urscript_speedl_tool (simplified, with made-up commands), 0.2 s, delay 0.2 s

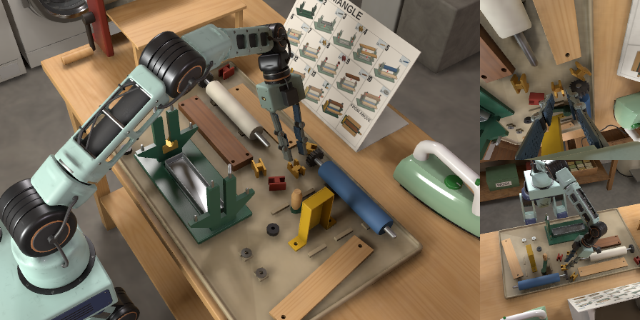R 136 1039 953, 25 88 -40, 86 0 51, 30. Base. Camera 1112, 0 75 66, 100 0 0

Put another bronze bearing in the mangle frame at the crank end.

speedl(in_tool([0.013, -0.009, 0.029, -0.01, 0.29, -0.04]), a=5)
rq_move(199)
set_base([0.000, 0.000, 0.00])
